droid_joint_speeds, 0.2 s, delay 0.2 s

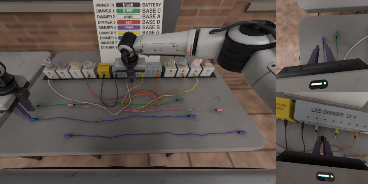R joints 93 1 -106 70 -98 69 70, 570 36 64, 30 1 -95, 3 -100 -1, 11. L joints 96 83 -104 117 -106 94 132, 353 473 81, -5 29 -95, 99 14 -1, 26. Torso joints 284. Base. Head 0 53. Camera 144 0 505, 61 0 -79, 0 -100 0

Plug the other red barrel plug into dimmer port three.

[-0.13, -0.15, 0.01, -0.50, 0.04, -0.06, -0.33, 1.00, 0.00, 0.00, 0.00, 0.00, 0.00, 0.00, 0.00, 0.80, 0.000, 0.000, 0.000, 0.00, 0.00, 0.00]
